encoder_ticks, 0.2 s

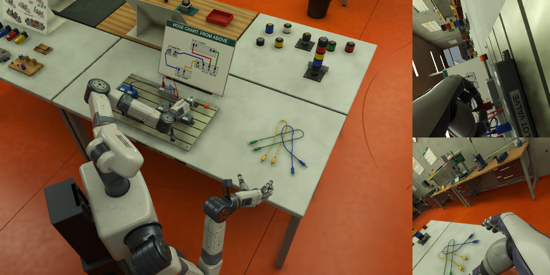R joints 22 9 -21 140 0 -88 95, 519 -82 235, 58 72 -38, 76 -65 -6, 96, tips 15 -12 123, 21 106 124, 4 106 125, -13 107 122, -28 104 102. L joints 82 88 -111 127 -3 -81 38, 448 541 95, 9 90 -42, -100 9 -3, 2, tips 18 -34 107, 19 -56 108, 7 -45 63, -10 -43 56, -22 -43 50. Torso joints 630. Base. Camera 91 -665 1400, 24 57 -78, 90 -42 -4
2294,2155,1809,3645,2050,1042,3134,96,15,-12,123,21,106,124,4,106,125,-13,107,122,-28,104,102,2980,3049,780,3490,2016,1130,2483,2,18,-34,107,19,-56,108,7,-45,63,-10,-43,56,-22,-43,50,630,0,0,2048

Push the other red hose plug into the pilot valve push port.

2294,2155,1809,3644,2050,1043,3134,96,15,-12,123,21,106,124,4,106,125,-13,107,122,-28,104,102,2972,3044,775,3485,2004,1128,2495,0,19,-44,102,20,-47,103,7,-45,62,-10,-43,56,-21,-42,50,630,0,0,2048
